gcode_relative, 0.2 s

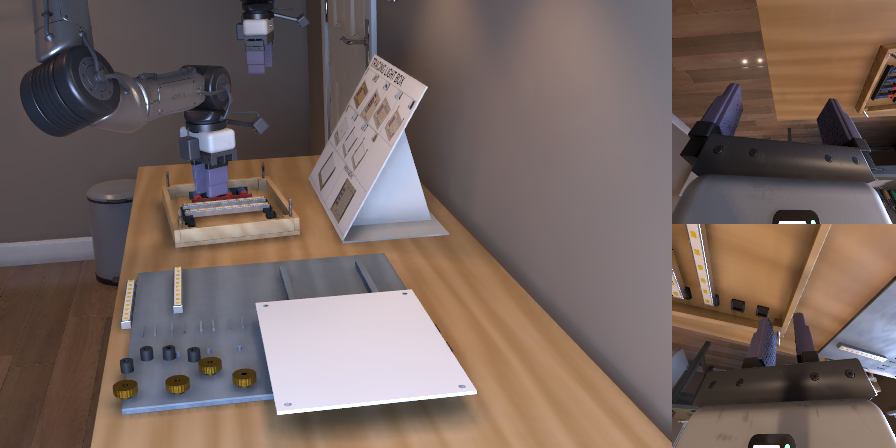R 226 -142 100, 1 0 -100, 73 -68 0, 25. L 223 405 230, 0 0 -100, 0 -100 0, 94. Base. Camera 595 -1625 521, -10 95 -31, 100 9 -3

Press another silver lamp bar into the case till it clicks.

T1 G91 G1 X0.2 Y-35.4 Z0.2 A-0.3 B0.2 C8.1 S24.7
